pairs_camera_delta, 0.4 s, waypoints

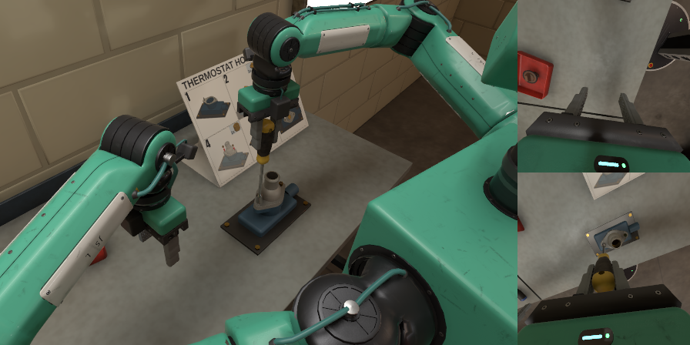R 12 -67 766, -7 73 68, 81 -35 46, 32. L -166 120 622, -7 73 68, 76 48 -44, 60. Base. Camera 738, 6 -74 -67

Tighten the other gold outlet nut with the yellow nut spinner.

R: position x=+1 y=+2 z=+1 rotation rx=-3.3 ry=+36.6 rz=+33.1 grip=-11 | L: position x=+0 y=+0 z=+0
